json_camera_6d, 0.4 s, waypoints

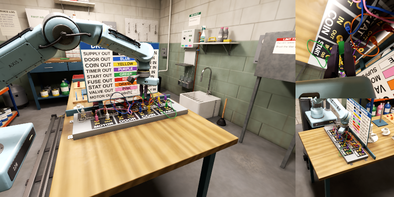R -26 -22 704, -4 96 29, -93 -14 34, 11. Base. Camera 358, 1 -94 -35
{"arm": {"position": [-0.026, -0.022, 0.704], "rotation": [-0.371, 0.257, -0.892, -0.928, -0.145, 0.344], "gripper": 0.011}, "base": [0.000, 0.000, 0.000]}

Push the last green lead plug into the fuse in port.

{"arm": {"position": [-0.033, -0.039, 0.778], "rotation": [-0.378, 0.524, -0.763, -0.924, -0.156, 0.350], "gripper": 0.000}, "base": [0.000, 0.000, 0.000]}
